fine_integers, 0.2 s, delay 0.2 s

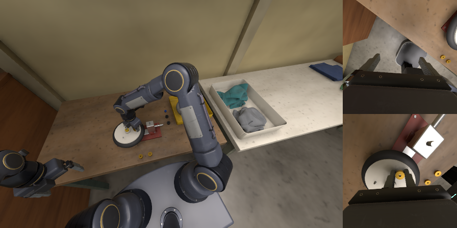R 445 43 885, -1 0 -100, -85 -52 1, 26. L 252 338 991, 0 0 -100, 36 -93 0, 110. Base. Camera 39 -28 1508, 55 -23 -80, -38 -92 0
44526,4327,88533,27386,-15321,-73,2572,25178,33757,99146,30892,5677,64,11000,0,0,0

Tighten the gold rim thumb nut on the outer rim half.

44609,4490,88468,25593,-18277,-10,0,25189,33815,99131,30881,5675,62,11000,2,9,3
